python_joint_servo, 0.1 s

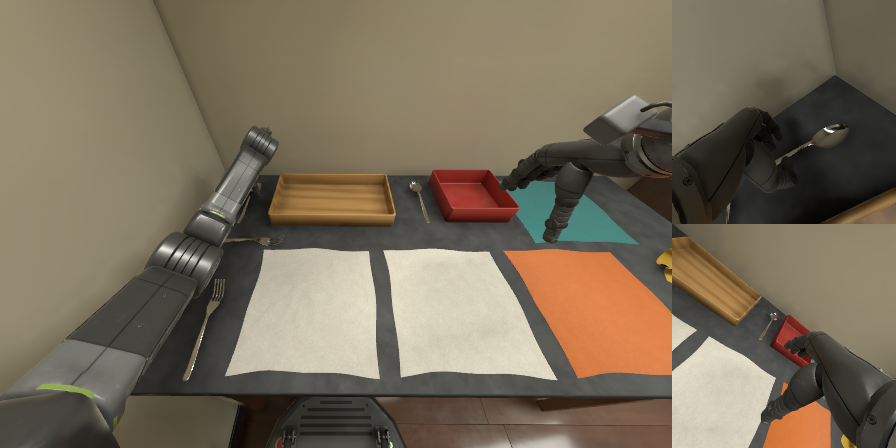R joints 12 121 14 130 101 -59 48, 373 -307 245, 0 0 -100, 100 0 0, 96, tips 15 -12 123, 21 106 124, 4 106 125, -13 107 122, -28 104 102. L joints 67 10 -32 53 -6 -109 95, 652 284 33, 11 0 -99, -6 -100 -1, 16, tips 17 -25 106, 17 -68 108, 6 -44 74, -10 -41 66, -21 -39 59. Torso joints 259. Base. Head 0 43. Camera 109 -1 488, 68 0 -73, 0 -100 0
right.servo_j([0.208, 2.105, 0.236, 2.261, 1.755, -1.033, 0.840])
right.gripper.move(0.096)
right.move_thumb(0.015, -0.012, 0.123)
right.move_index(0.021, 0.106, 0.124)
right.move_middle(0.004, 0.106, 0.125)
right.move_ring(-0.013, 0.107, 0.122)
right.move_little(-0.028, 0.104, 0.102)
left.servo_j([1.178, 0.167, -0.552, 0.923, -0.102, -1.899, 1.652])
left.gripper.move(0.016)
left.move_thumb(0.017, -0.025, 0.106)
left.move_index(0.017, -0.068, 0.108)
left.move_middle(0.006, -0.044, 0.074)
left.move_ring(-0.010, -0.041, 0.066)
left.move_little(-0.021, -0.039, 0.059)
torso.move(0.259)
base.move(0.000, 0.000, 0.000)
head.move(0.000, 0.749)

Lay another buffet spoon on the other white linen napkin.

left.servo_j([1.165, 0.167, -0.552, 0.926, -0.104, -1.891, 1.659])
left.gripper.move(0.013)
left.move_index(0.017, -0.067, 0.107)
left.move_ring(-0.010, -0.041, 0.065)
head.move(-0.002, 0.749)
